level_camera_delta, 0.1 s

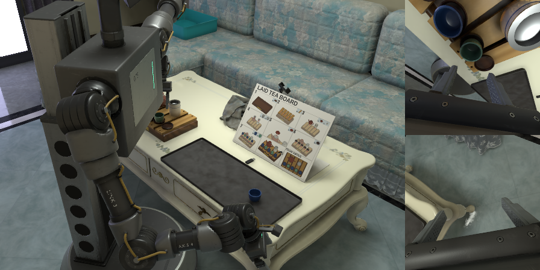R 204 957 794, 49 87 4, -8 9 -99, 110. L -205 907 1662, -2 94 -34, 100 0 -6, 59. Base. Camera 1505, 0 54 84, 100 0 0

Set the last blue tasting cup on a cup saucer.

R500500500 L534498458499503500500 B500500500
